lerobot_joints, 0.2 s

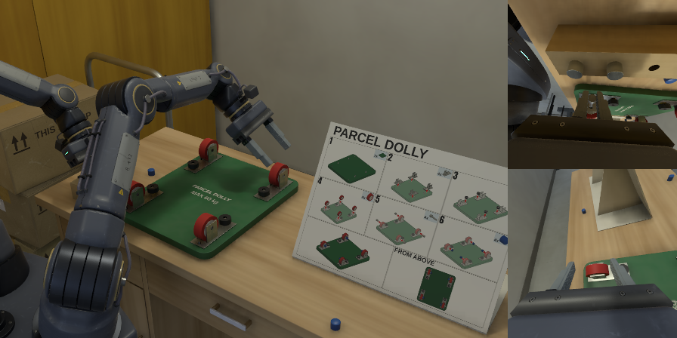R joints -37 66 -46 50 -26 81 -69, 639 -200 865, 11 -72 -68, -98 1 -17, 66. L joints 34 21 39 118 10 45 -95, 379 100 810, -1 -64 -76, 100 -2 0, 14. Torso joints 337. Base. Camera -411 -912 1550, 70 52 -50, 59 -81 -2
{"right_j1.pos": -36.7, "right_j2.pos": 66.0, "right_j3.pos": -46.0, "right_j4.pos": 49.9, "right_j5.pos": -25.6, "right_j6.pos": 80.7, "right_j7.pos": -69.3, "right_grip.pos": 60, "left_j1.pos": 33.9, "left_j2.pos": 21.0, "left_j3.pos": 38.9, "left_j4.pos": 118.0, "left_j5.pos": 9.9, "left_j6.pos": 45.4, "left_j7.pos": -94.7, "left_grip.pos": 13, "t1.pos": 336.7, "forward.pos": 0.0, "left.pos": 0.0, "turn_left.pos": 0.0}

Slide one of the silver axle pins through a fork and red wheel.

{"right_j1.pos": -36.7, "right_j2.pos": 66.0, "right_j3.pos": -46.0, "right_j4.pos": 49.9, "right_j5.pos": -25.6, "right_j6.pos": 80.7, "right_j7.pos": -69.3, "right_grip.pos": 60, "left_j1.pos": 31.2, "left_j2.pos": 21.8, "left_j3.pos": 38.9, "left_j4.pos": 118.3, "left_j5.pos": 9.4, "left_j6.pos": 43.4, "left_j7.pos": -92.2, "left_grip.pos": 0, "t1.pos": 336.7, "forward.pos": 0.0, "left.pos": 0.0, "turn_left.pos": 0.0}
